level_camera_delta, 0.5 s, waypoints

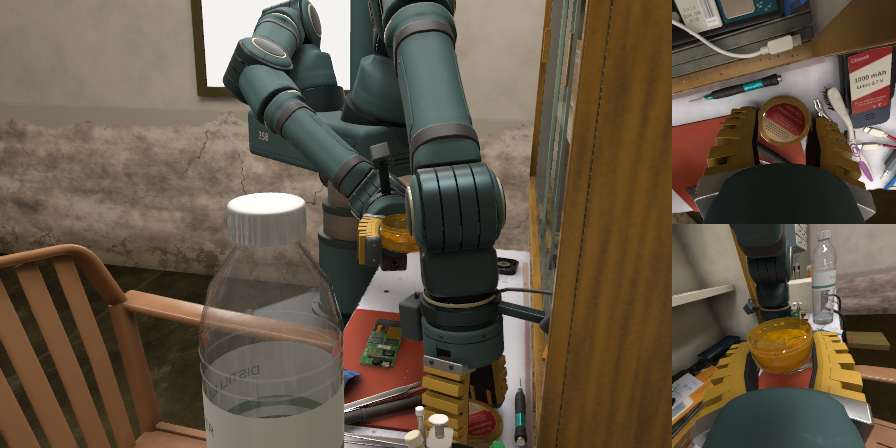R 76 236 635, 8 0 -100, -100 0 -8, 53. L 120 341 486, 11 99 -3, -62 5 -78, 52. Camera 365, 0 31 95, 100 1 0

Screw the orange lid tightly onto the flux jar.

R500500500500500500490 L494417524500499502494
